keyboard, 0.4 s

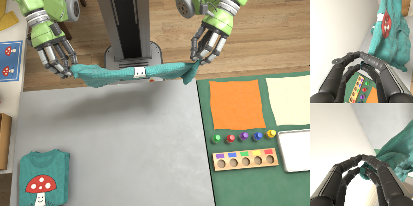R -263 672 323, 39 57 -73, 39 61 69, 0, tips 18 -4 147, 18 5 148, -18 7 148, -18 -8 148. L 134 673 373, -48 54 -69, -44 54 72, 0, tips 18 1 147, 18 -8 148, -18 -8 148, -18 7 148. Base. Camera 1179, 0 95 32, 100 0 0

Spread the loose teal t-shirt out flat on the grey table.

R> a1 r2 w5 L> a1 r2 w5
